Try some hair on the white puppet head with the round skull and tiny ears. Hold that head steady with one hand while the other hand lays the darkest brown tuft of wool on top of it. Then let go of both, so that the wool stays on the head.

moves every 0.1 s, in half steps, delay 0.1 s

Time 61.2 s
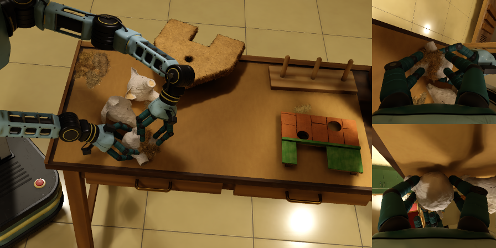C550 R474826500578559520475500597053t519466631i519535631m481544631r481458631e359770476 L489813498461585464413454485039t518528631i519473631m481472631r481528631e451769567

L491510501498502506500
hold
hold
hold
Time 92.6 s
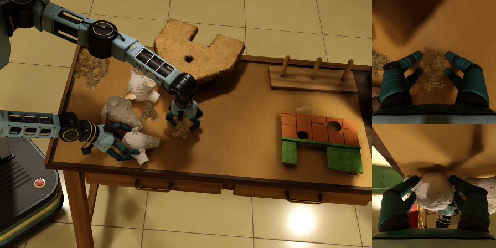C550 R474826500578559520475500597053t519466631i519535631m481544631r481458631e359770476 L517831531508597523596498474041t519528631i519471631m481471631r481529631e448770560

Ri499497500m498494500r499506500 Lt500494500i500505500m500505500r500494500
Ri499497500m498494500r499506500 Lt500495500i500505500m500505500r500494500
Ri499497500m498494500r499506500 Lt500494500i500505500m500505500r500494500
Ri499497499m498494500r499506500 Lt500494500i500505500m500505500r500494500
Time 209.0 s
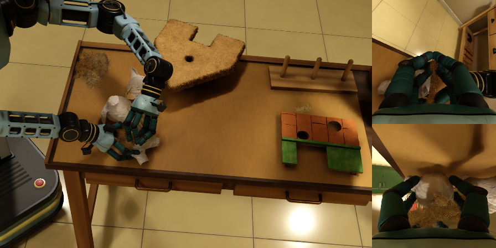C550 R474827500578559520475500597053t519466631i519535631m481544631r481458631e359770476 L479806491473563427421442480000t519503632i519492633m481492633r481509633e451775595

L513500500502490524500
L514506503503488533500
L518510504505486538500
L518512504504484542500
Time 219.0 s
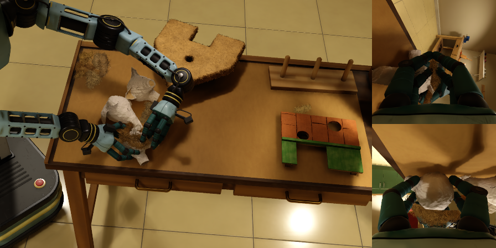C550 R474827500578559520475500597053t519466631i519535631m481544631r481458631e359770476 L489814495456542421482409462000t519503632i519492633m481492633r481509633e451781582

L496496505
hold
hold
hold
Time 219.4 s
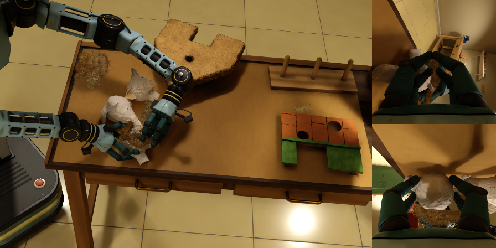C550 R474827500578559520475500597053t519466631i519535631m481544631r481458631e359770476 L489813495456542421482409462000t519503632i519492633m481492633r481509633e451781583

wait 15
Lr500487494
Lt500497498i500507496m500508496r500492496
Lt500508499i500496498m500497498r500503498
Lt500515498i500488498m500488498r500511498
Lt500516499i500487499m500486498r500512498
Li500490500r500511499
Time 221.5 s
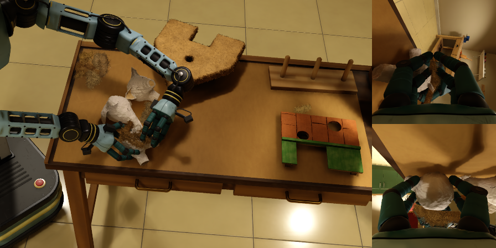C550 R474827500578559520475500597053t519466631i519535631m481544631r481458631e359770476 L489813495456542421482409462005t519510631i519489631m481489632r481512631e451781583

Lm500494500r500505500
Lm500498500
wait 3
Lm500499501
hold
L498500499
hold
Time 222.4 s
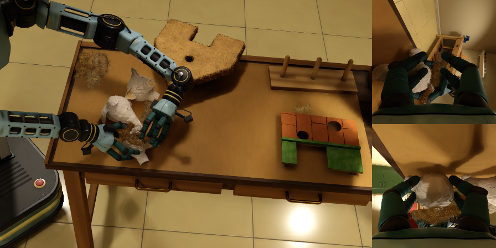C550 R474827500578559520475500597053t519466631i519535631m481544631r481458631e359770476 L489813496456542421482409462026t519521631i519479631m481479631r481521631e451781583

L501500498
L503500499
hold
hold
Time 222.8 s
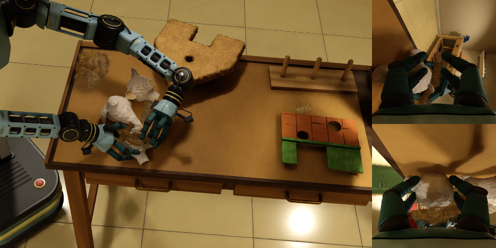C550 R474827500578559520475500597053t519466631i519535631m481544631r481458631e359770476 L490814495456542421482409462026t519521631i519479631m481479632r481521631e451781582

hold
Lt500496500i500504500m500506499r500496500
Lt500495500i500505500
Lr500496500
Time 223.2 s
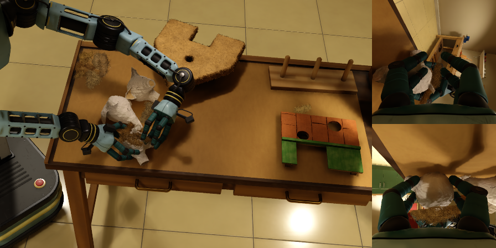C550 R474827500578559520475500597053t519466631i519535631m481544631r481458631e359770476 L490814495456542421482409462022t519519631i519481631m481481631r481520631e451781581

Lt500495500i500505500m500505500r500496500
Lt500495500i500505500m500504500r500496500
Lt500495500m500504500r500496500
Lt500495500i500505500m500505500r500496500
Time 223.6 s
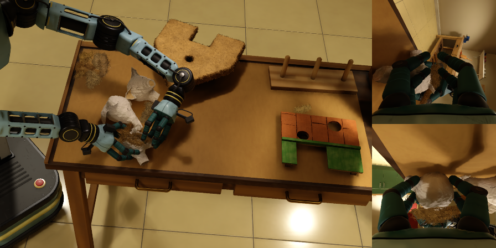C550 R474827500578559520475500597053t519466631i519535631m481544631r481458631e359770476 L490814495456542421482409462012t519514631i519486631m481486631r481516631e451781581

Lt500495500i500505500r500496500
Lt500495500i500505500m500504500r500496500
Lt500495500i500505500m500505500r500496500
Lt500495500i500505500m500505500r500495500
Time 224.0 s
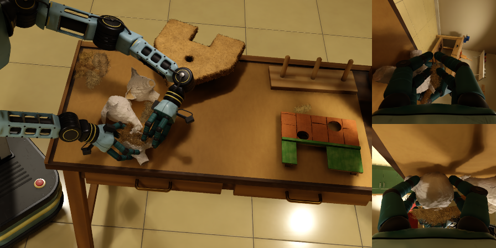C550 R474827500578559520475500597053t519466631i519535631m481544631r481458631e359770476 L490814495456542421482409462000t519507631i519491631m481491631r481511631e451781581

Lt500495500i500505500m500505500r500495500
Lt500494500i500506500m500506500r500495500
Lt500495499i500507499m500507499r500494499
Li500508499m500505499r500493499
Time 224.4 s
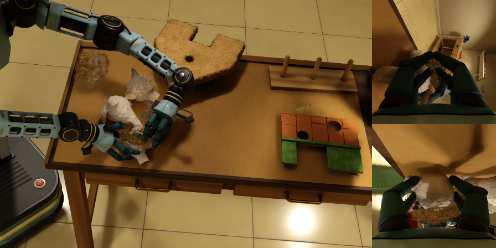C550 R474827500578559520475500597053t519466631i519535631m481544631r481458631e359770476 L490814495456542421482409462000t519504633i519492633m481493632r481510632e451781581

Li500506497r500496498
Lt500492497i500511495m500509496r500491496
Lt500490495i500514493m500513494r500488494
hold
L498498499r500488495
L500498500t500491496
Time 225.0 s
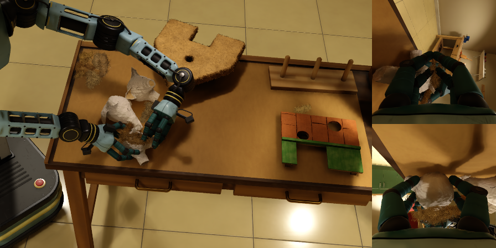C550 R474827500578559520475500597053t519466631i519535631m481544631r481458631e359770476 L490814495456542421482409462000t519504632i519493633m481494632r481509632e451781581

L502500501
L502500501
L503500499
L503500499
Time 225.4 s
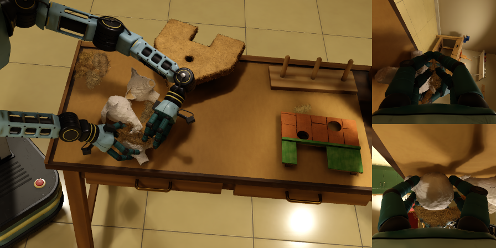C550 R474827500578559520475500597053t519466631i519535631m481544631r481458631e359770476 L491814495456542421482409462000t519504632i519493633m481494632r481509632e451780580

hold
hold
Rm500494500
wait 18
L497498501
hold
hold
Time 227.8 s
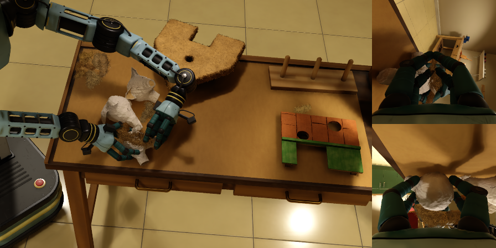C550 R474827500578559520475500597053t519466631i519535631m481544631r481458631e359770476 L492814495456542421482409462000t519504632i519493633m481495632r481509632e450780578

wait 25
L498498499
L500498500
L501498498
L502498501
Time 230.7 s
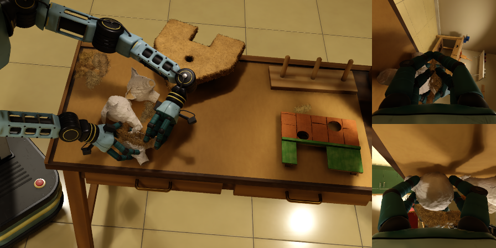C550 R474827500578559520475500597053t519466631i519535631m481544631r481458631e359770476 L492814495456542421482409462000t519504632i519493633m481495632r481509632e450780577

L503498499
hold
hold
L497498501
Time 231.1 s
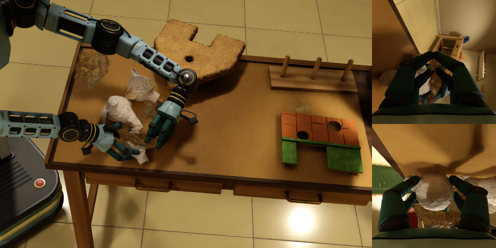C550 R474827500578559520475500597053t519466631i519535631m481544631r481458631e359770476 L493814495456542421482409462000t519504632i519493633m481495632r481509632e450780575

L497498501
hold
hold
hold
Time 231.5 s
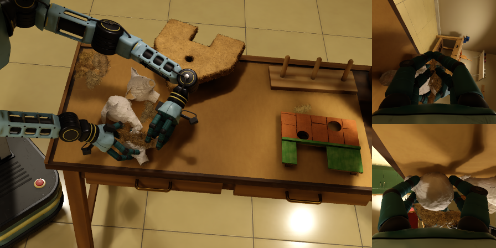C550 R474827500578559520475500597053t519466631i519535631m481544631r481458631e359770476 L493814495456542421482409462000t519504632i519493633m481495632r481509632e450779574

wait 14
L496500500
L495502502
L495504502
L495504502
hold
hold
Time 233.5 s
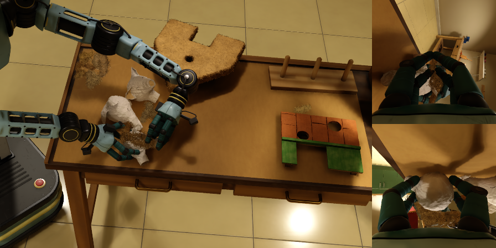C550 R474827500578559520475500597053t519466631i519535631m481544631r481458631e359770476 L493815495456542421482409462000t519504632i519493633m481495632r481509632e450780574

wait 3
Lt500491496i500513494m500511495
Lt500499498i500505496m500503497r500495497
Lt500511499i500493498m500491499r500506499
Lt500514499i500485498m500483499r500513499
Lt500517499i500485499m500483499r500514499
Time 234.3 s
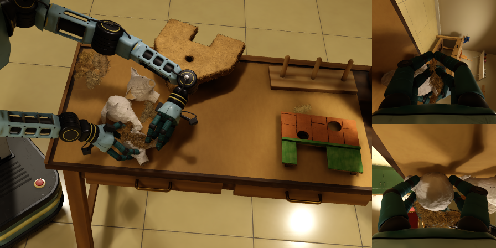C550 R474827500578559520475500597053t519466631i519535631m481544631r481458631e359770476 L493815495456542421482409462002t519509632i519491631m481491631r481511632e450780574

Lm500488500
Lt500506500m500495500r500505500
hold
hold
hold
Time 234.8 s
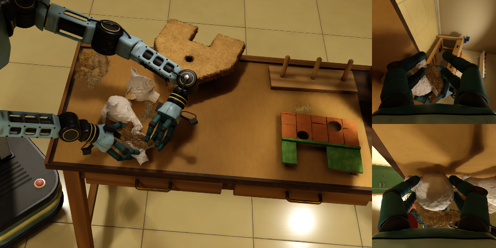C550 R474827500578559520475500597053t519466631i519535631m481544631r481458631e359770476 L493815495456542421482409462030t519523631i519477631m481477631r481524631e450780574

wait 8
Lt500505500i500495500m500495500r500505500
hold
Lr500504500
hold
hold
L496498499
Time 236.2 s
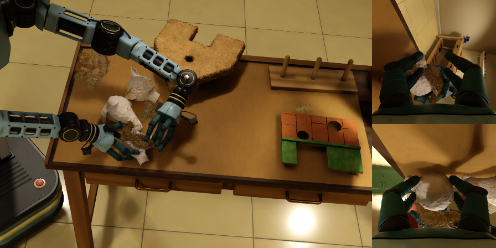C550 R474827500578559520475500597053t519466631i519535631m481544631r481458631e359770476 L493815495456542421482409462039t519528631i519472631m481472631r481528631e450780574

hold
L497500497
L497500497
hold
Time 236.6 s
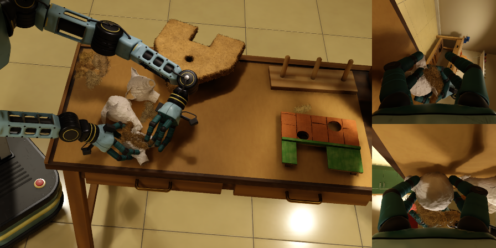C550 R474827500578559520475500597053t519466631i519535631m481544631r481458631e359770476 L493816494456542421482409462040t519528631i519472631m481472631r481528631e450780573

L497498501
hold
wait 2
L500496504505498498500
L506496507510494495500
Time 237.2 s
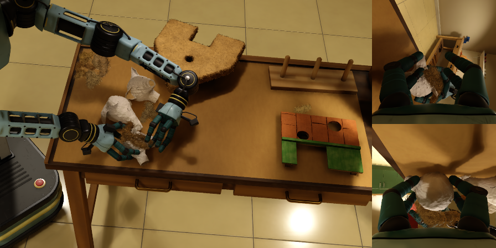C550 R474827500578559520475500597053t519466631i519535631m481544631r481458631e359770476 L493816494456542421482409462040t519528631i519472631m481472631r481528631e450780572

L511494511515490493500
L512492513519488490500
L511486515521486489500
L511480515524486488500
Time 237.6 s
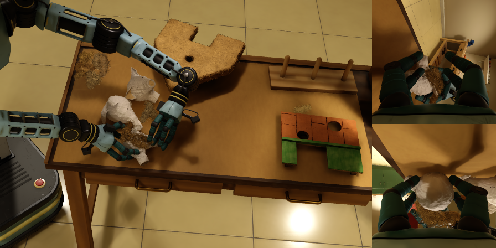C550 R474827500578559520475500597053t519466631i519535631m481544631r481458631e359770476 L496815496461550423481413454040t519528631i519472631m481472631r481528631e451778576

L511476515524484488500
L510476514523484489500
L506478513520488492500
L503484510515492495500
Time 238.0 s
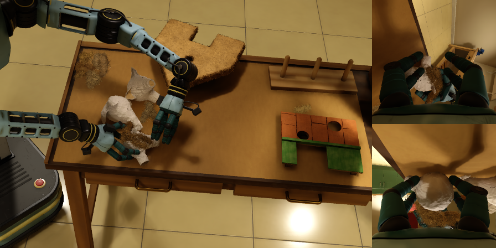C550 R474827500578559520475500597053t519466631i519535631m481544631r481458631e359770476 L498813498470561427480421442040t519528631i519472631m481472631r481528631e452774584

L500490504
hold
hold
hold
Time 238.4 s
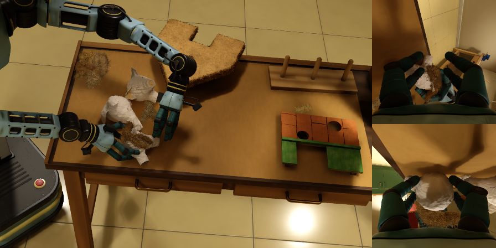C550 R474827500578559520475500597053t519466631i519535631m481544631r481458631e359770476 L499811499476568431480427435040t519528631i519472631m481472631r481528631e452772585

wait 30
Rt500501500i500499500m500497500r500503500 L494494500504500495500t500511500i500488500m500489500r500511500
Rt500501500i500501500m500501500r500501500 L491490501508500490500t500523500i500476500m500477500r500523500
Rt500498500i500502500m500502500r500498500 L489484500512500485500t500524500i500475500m500476500r500524500
Rt500495500i500504500m500504500r500495500 L487480501514502484500
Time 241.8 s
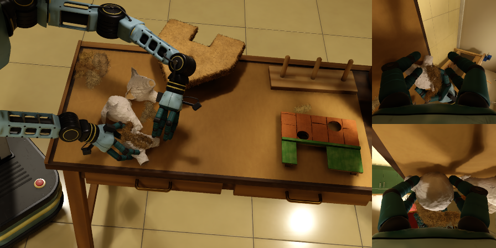C550 R474827500578559520475500597053t519466631i519536631m481545631r481458631e359770476 L499810499477570432479429433059t519538632i519463631m481464632r481536632e452772586

Rt500485500i500512500m500510500r500489500 L483478500518502481500m500491499r500509499
Rt500481500i500516500m500515500r500482500 L483474500521502478500
Rt500486500m500509500r500486500 L481474499522502476500i500499500
Rm500501500r500497500 L481472499522502476500
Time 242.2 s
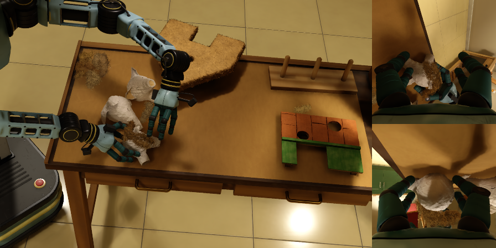C550 R474827500578559520475500597069t519457632i519542631m481551631r481451631e359770476 L497808499484577439472437428091t519554631i519447631m481447631r481553631e453768589

Rm500495500r500504500 L479474499522502474500e503472497
L481472499522502474500e504472495
L481474499522504474500e502474490
R492498499m500499500 L481474499522504476500
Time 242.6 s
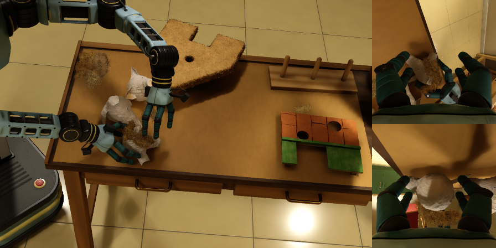C550 R474827500578559520475500597090t519447632i519553631m481554631r481446631e359770476 L494803499497587451462454420092t519554631i519446631m481446631r481554631e453764589

R479494494500504500500 L479476499524502477500
R460490487500506500500e482458461 L477476498524502475500
R443486481500508500500e473450445 L475480497524502475500
R434484475500506500500e461468432 L474482497522502474500
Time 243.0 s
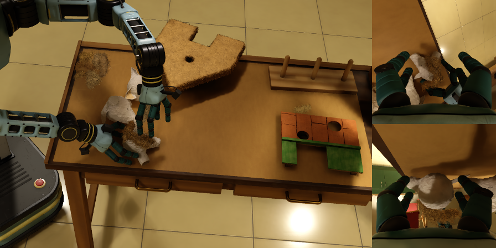C550 R472826499579559519477500597090t519447632i519553631m481553631r481447631e358766474 L492799500509593463455471416092t519554631i519446631m481446631r481554631e453760588

R429480467e451478426 L474486497515494476500
R429476454e447476429 L472488496511486476500
R445470437e456460447 L469492497507480477500
R466462421e465454463 L469494497504478478500
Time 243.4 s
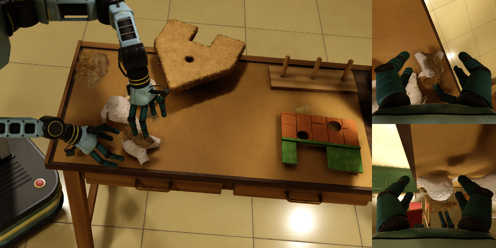C550 R462824495579559516480501598090t519447632i519553631m481553631r481447631e350762461 L489797499522594473453486413092t519554631i519446631m481446631r481554631e453758586

R491456405e471468474 L467498496502476477500
R505450395500502500500 L467500496501476479500
R504448393500506500500 L464502493500476478500
R496446390502512501500 L464504493502476477500
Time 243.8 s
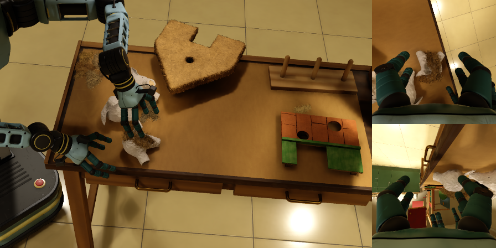C550 R458816478579559516480501598090t519447632i519553631m481553631r481447631e344756456 L483797499540590480466494406092t519554631i519446631m481446631r481554631e453757585

R485446392500520500500 L462504492502474477500
R477444395500528500500 L462504494502474477500
R474448405500530500500 L463504495500474477500
R475452418501528498500 L465504496500476477500
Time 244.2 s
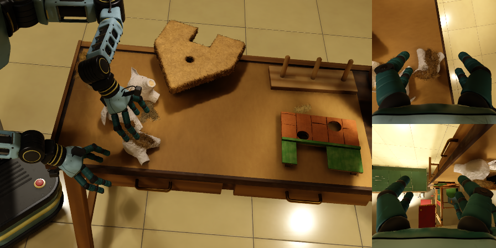C550 R457807459580559508490500599090t519447632i519553631m481553631r481447631e338755451 L478797498554584488480499402092t519554631i519446631m481446631r481554631e453757581

R480464435500522500500 L463506495500476478500
R483472453500516500500 L463506495501474479500
R490484475 L463506495502474477500
L466504494502474477500
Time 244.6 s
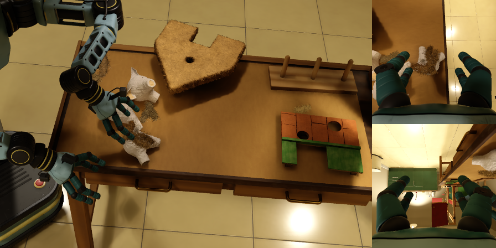C550 R454801447581559498503499600090t519447632i519553631m481553631r481447631e335749449 L473798497564576495492500400092t519554631i519446631m481446631r481554631e452757574

L466504494502474477500e483488436
R497498501 L466506494501474479500e481482437
L464510493501478481500e477474440
L462516492500482483500e478482445
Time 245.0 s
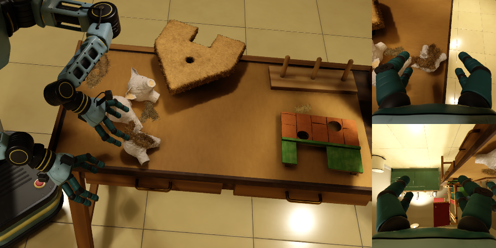C550 R453800445581559496505500600090t519447632i519553631m481553631r481447631e334748449 L467799496575566508510501401092t519554631i519446631m481446631r481554631e450755564

L462522492500486487500e478482451
L464524493501490492500e478484456
L469524493e481486465
L474522495e485490473
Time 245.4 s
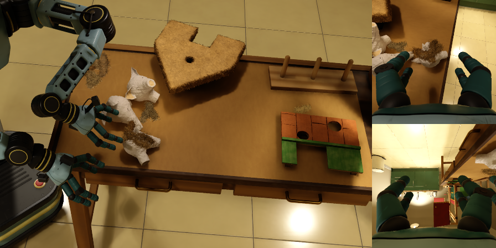C550 R453800445581559496505500600090t519447632i519553631m481553631r481447631e334748449 L461803495579559516520500402092t519554631i519446631m481446631r481554631e446752555

Le491498484
L492506499
hold
L497500501
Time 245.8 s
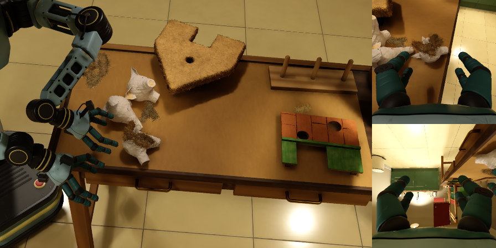C550 R453800445581559496505500600090t519447632i519553631m481553631r481447631e334748449 L458806494579559517520500402092t519554631i519446631m481446631r481554631e444751552

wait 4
L501500503
hold
hold
hold
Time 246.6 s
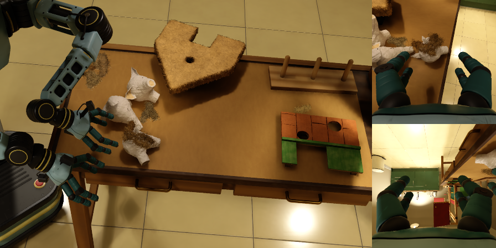C550 R453800445581559496505500600090t519447632i519553631m481553631r481447631e334748449 L458806494579559517520500402092t519554631i519446631m481446631r481554631e444751552

L501520503e498500495
L507542503e495502490
L511564504e496512488
L515570506500502500500
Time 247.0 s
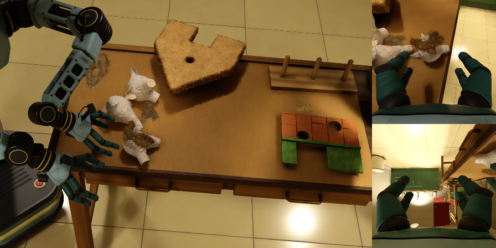C550 R453800445581559496505500600090t519447632i519553631m481553631r481447631e334748449 L459809494579559517520500402092t519554631i519446631m481446631r481554631e444751552

L522566510
L527556514
L533542519
L537530520
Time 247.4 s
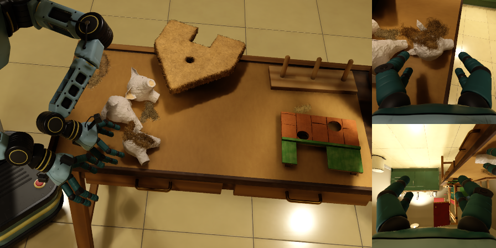C550 R453800445581559496505500600090t519447632i519553631m481553631r481447631e334748449 L463822496579559516520500402092t519554631i519446631m481446631r481554631e444755551

L540520519
L540516519
L534512517e511516521
L531508514e509514516
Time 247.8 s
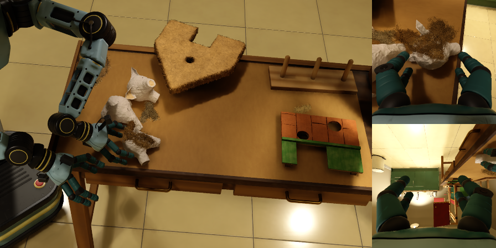C550 R453800445581559496505500600090t519447632i519553631m481553631r481447631e334748449 L470826499579559516520500402092t519554631i519446631m481446631r481554631e446757555

L528506511
L526504510
L517504506
hold
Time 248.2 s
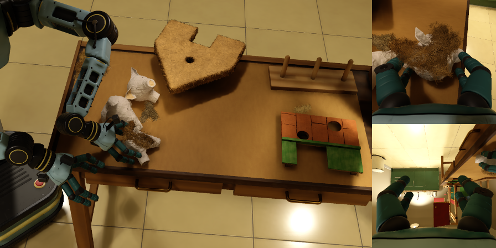C550 R453800445581559496505500600090t519447632i519553631m481553631r481447631e334748449 L475827501579559516520500402092t519554631i519446631m481446631r481554631e448758558

hold
hold
Lt500495500i500506500m500506500r500494500
Lt500489500i500512500m500512500r500488500
Lt500489500m500512500r500488500
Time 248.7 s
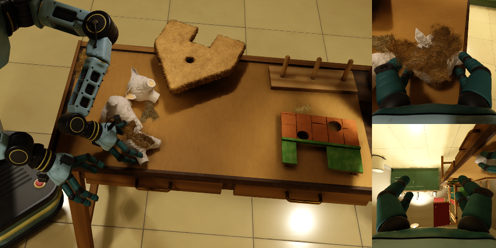C550 R453800445581559496505500600090t519447632i519553631m481553631r481447631e334748449 L476827501579559516520500402092t519554631i519446631m481446631r481554631e448758558

Lt500489500i500511500m500513500r500488500
L499498502t500500499i500501500m500502500r500499500
Lt500490500i500517499m500516500r500485499
Lt500479498i500533494m500532495r500470494
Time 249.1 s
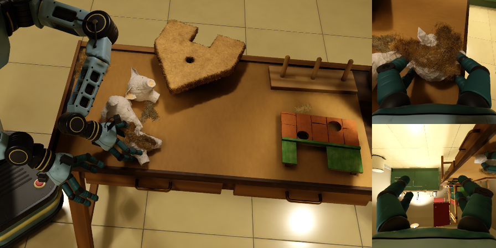C550 R453800445581559496505500600090t519447632i519553631m481553631r481447631e334748449 L476827501579559516520500402072t519544631i519456631m481457631r481541631e448758558

Lt500471495i500544488m500543489r500459488
Li500543488m500537489
Lt499476496i500539490m500530492r500467490
Lt499481498i500533493m500524495r500473493
